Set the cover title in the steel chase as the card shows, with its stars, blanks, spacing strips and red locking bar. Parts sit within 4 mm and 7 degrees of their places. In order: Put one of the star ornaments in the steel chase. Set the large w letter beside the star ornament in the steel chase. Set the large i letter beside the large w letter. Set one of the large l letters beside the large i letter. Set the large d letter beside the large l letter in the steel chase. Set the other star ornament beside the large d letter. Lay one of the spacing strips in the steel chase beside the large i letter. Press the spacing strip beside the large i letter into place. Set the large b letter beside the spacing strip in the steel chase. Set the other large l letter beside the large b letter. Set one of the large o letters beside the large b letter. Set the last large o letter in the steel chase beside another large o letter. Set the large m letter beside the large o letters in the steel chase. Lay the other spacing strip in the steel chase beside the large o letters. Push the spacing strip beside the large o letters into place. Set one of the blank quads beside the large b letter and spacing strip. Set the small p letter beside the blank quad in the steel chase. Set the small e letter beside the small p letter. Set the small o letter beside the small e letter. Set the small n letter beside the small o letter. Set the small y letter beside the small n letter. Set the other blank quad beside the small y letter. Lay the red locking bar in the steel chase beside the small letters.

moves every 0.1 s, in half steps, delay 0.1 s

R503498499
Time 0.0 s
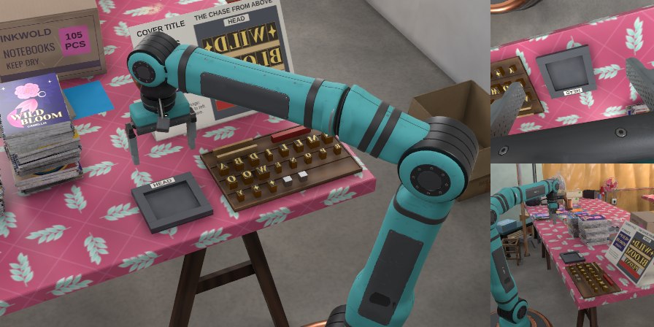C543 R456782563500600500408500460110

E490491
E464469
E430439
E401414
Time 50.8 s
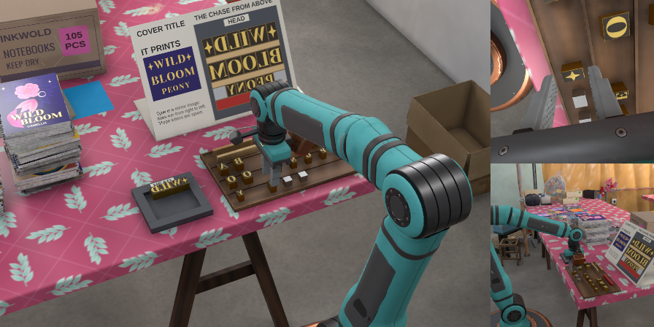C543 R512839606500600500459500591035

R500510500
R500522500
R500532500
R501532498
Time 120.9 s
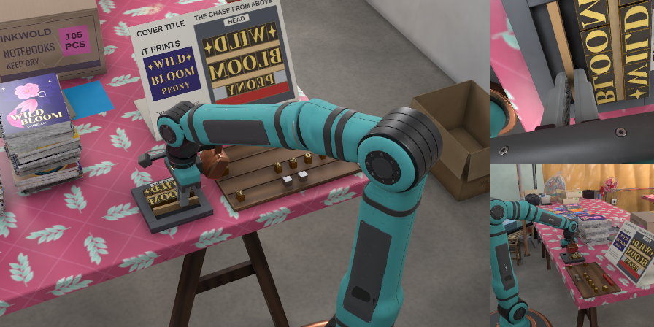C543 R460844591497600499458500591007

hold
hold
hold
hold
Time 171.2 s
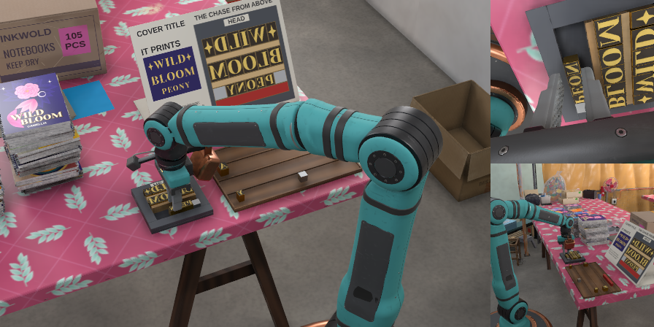C543 R458840586500600500459500591021

R631486540
R633494541
R627500539
R608506534
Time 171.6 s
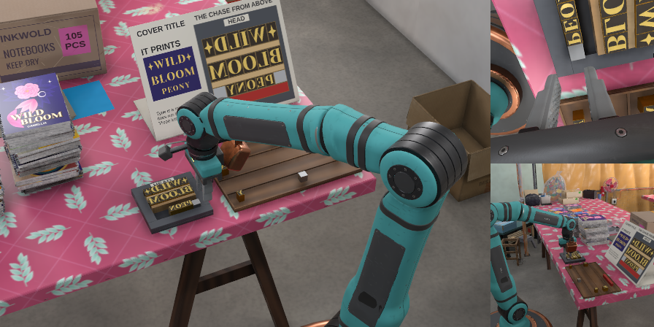C543 R476837592499600500458500591027

R587508527
R560508519
R539506511
hold
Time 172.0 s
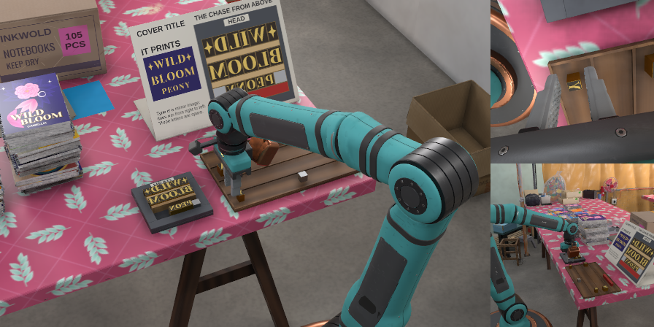C543 R491839597499600500458500591027

hold
R503500499
hold
hold
hold
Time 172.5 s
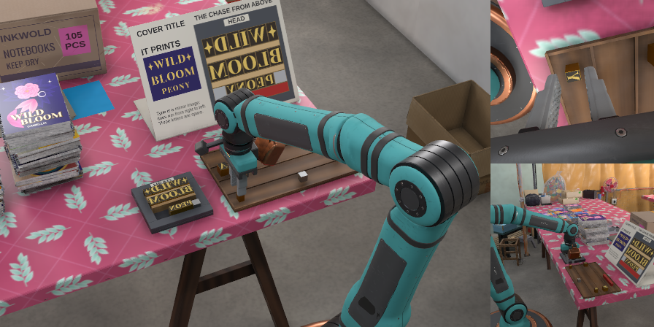C543 R493839597500600500458500591027

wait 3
R501510498500502500500
R500522500
R500530500
R500530500
R501522498
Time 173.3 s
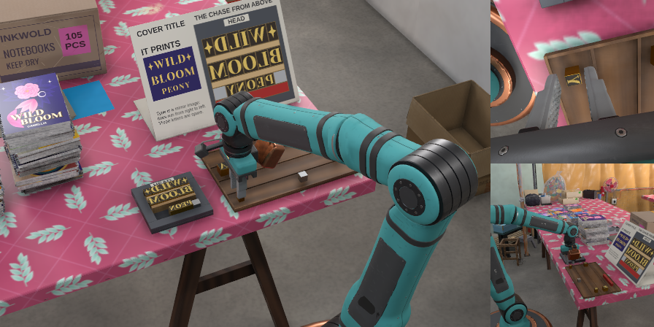C543 R493842597500600500459500591027

R501514498
R501506498
hold
hold
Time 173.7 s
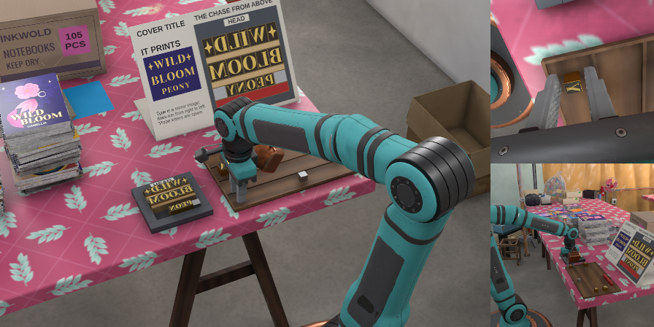C543 R493845597500600500459500591027

R501498498500500500486
hold
hold
hold
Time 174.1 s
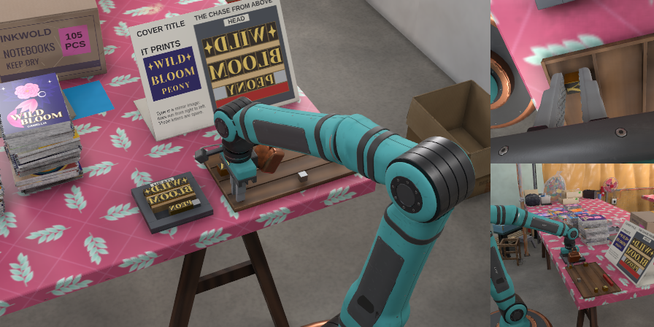C543 R493845597500600500459500591016

R501492498500500500496
R501480498
R501466498
R501454498
R493454497
